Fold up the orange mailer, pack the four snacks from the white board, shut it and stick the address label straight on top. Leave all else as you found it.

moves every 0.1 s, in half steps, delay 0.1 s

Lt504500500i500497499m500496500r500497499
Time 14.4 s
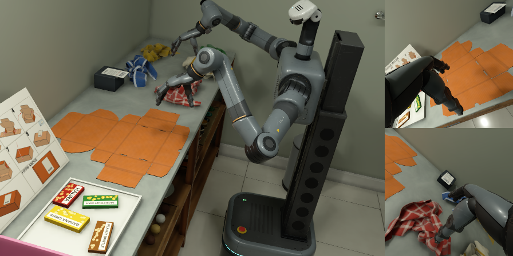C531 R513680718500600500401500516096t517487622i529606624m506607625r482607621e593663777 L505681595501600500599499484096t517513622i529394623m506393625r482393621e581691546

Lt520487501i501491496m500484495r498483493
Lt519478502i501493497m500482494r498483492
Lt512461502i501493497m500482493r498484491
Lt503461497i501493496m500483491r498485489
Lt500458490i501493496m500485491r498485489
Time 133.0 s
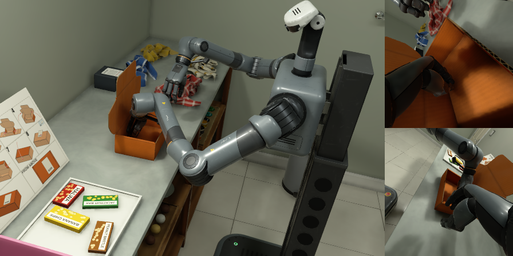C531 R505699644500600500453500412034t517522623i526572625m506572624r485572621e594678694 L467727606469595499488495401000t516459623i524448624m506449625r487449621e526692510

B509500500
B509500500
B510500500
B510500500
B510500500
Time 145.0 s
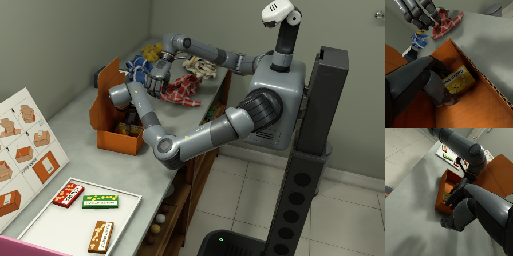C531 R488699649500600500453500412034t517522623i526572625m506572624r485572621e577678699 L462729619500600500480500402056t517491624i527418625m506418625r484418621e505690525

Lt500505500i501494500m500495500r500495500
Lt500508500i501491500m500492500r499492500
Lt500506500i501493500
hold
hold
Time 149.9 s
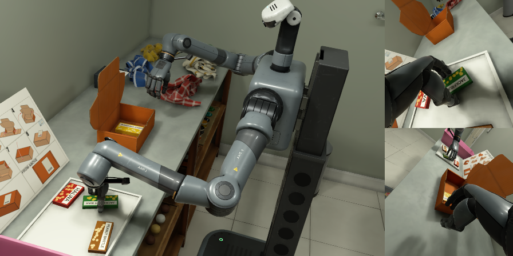C531 R488699649500600500453500412034t517522623i526572625m506572624r485572621e577678699 L453727504500600500517500401061t517492624i527414625m506415625r484415621e541684469

Lt500497500i500501500m500501500r500505500
Lt500491499i500503499m500502499
Lt501483497i500506499m500504499r500503499
Lt501483497i499508499
Lt501482497i499511499m500508499
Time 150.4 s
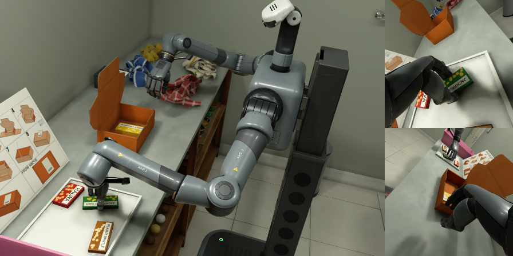C531 R488699649500600500453500412034t517522623i526572625m506572624r485572621e577678699 L453727504500600500517500401048t517485624i527420625m506420624r485422621e541684469

hold
hold
Lt501482497r500502500
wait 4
L500454500
L501412507
L505410544500506500500
L507434582500510500500
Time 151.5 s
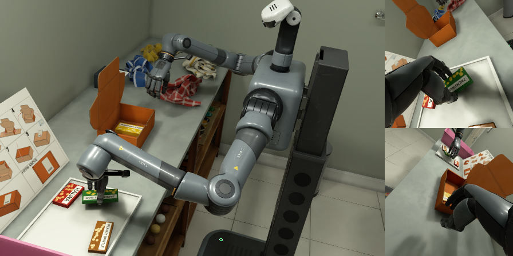C531 R488699649500600500453500412034t517522623i526572625m506572624r485572621e577678699 L453717504500600500517500401047t517484624i526421625m506421625r485423621e540681468

L506458609501514498500
L509470621501514498500e458496522
L509478624500514500500
L509478624502516501500
L510478627502516501500
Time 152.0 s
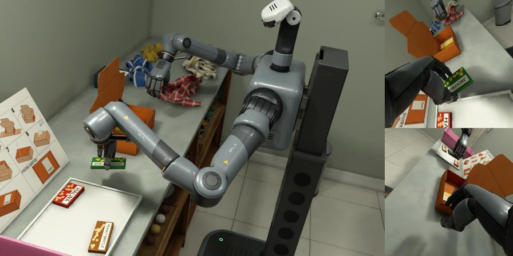C531 R488699649500600500453500412034t517522623i526572625m506572624r485572621e577678699 L455706532500600499505499400047t517484624i526421625m506421625r485424621e530679473

L508482626502514501500
L508490626502514501500
L508496626502512501500
L508500626502512501500
L508502626502512501500
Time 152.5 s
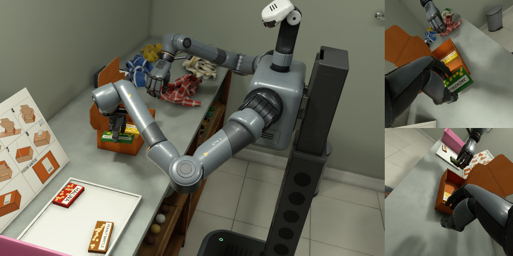C531 R488699649500600500453500412034t517522623i526572625m506572624r485572621e577678699 L457702567500600500491500400047t517484624i526421625m506421625r485424621e515682488

L508504626502512501500
L508512618500510500500
L505542587502508501500
L501572548502504501500
L498592517
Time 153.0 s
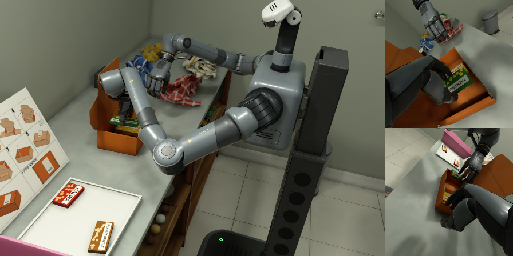C531 R488699649500600500453500412034t517522623i526572625m506572624r485572621e577678699 L459707598500600499481499402047t517484624i526421625m506421625r485424621e504683509

L495594502
L496576498
L501552498
L501526498
hold
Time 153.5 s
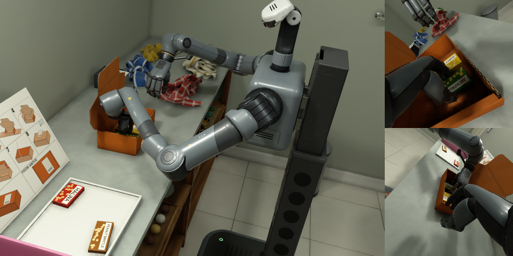C531 R488699649500600500453500412034t517522623i526572625m506572624r485572621e577678699 L458728600500600500480500402047t517484624i526421625m506421625r485424621e508690511

hold
hold
hold
L500502500
hold
L498502499
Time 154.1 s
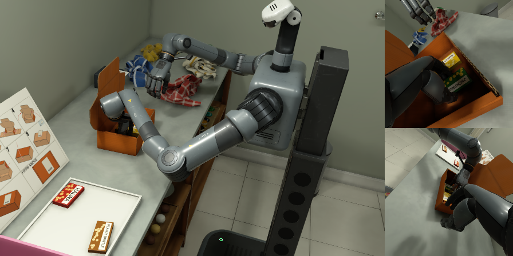C531 R488699649500600500453500412034t517522623i526572625m506572624r485572621e577678699 L458729600500600500480500402047t517484624i526421625m506421625r485424621e508691511

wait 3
L500502500t501491499i500505499m500504499r500501500
Lt499500500i500501500m500501500r500501500
Lt500501500i500499500m500499500r500499500
Lt500501500i500498500m500498500r500498500
Lt500501500i500497500m500497500r500497500
Lt500502500i500497500m500497500r500496500
Lt500509500i501492500m500491500r499489500
Li501494500m500489500r499489500
Lt500506500m500490499r499493500
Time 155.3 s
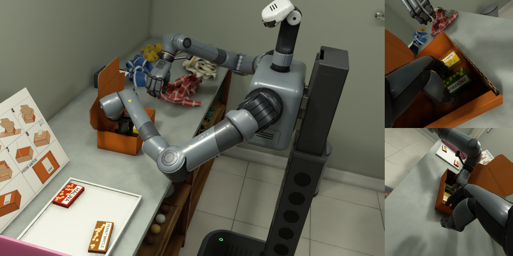C531 R488699649500600500453500412034t517522623i526572625m506572624r485572621e577678699 L458729600500600500481500402057t517489624i527416625m506416625r484418621e508691511

Lm500496499
Lm500500499
Lm500503500r500501500
L500474500
L500430500500498500500m500502501
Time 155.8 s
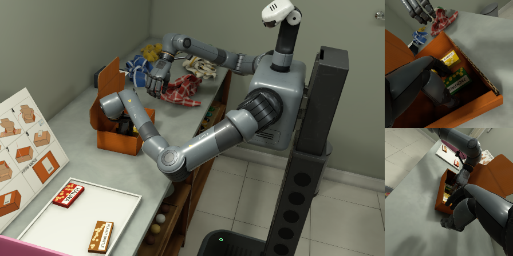C531 R488699649500600500453500412034t517522623i526572625m506572624r485572621e577678699 L458729600500600500481500402068t516495624i527412625m506410624r484411621e508691511

L499400493500494500500
L500394484500488500500
L497414455500476500500
L494454412501458498500
L491482381501446498500
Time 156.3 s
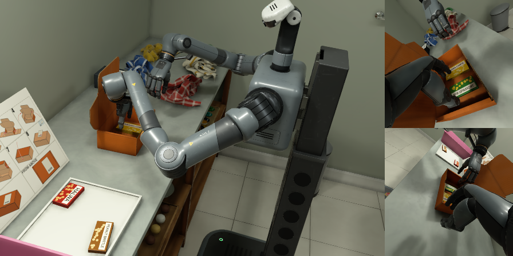C531 R488699649500600500453500412034t517522623i526572625m506572624r485572621e577678699 L457705593500600500495500400068t516495624i527412625m506411625r484411621e506684506

L490492369501442498500
L488494372500442500500
L486498376498442499500
L475504379498444499500
L460510382498448499500
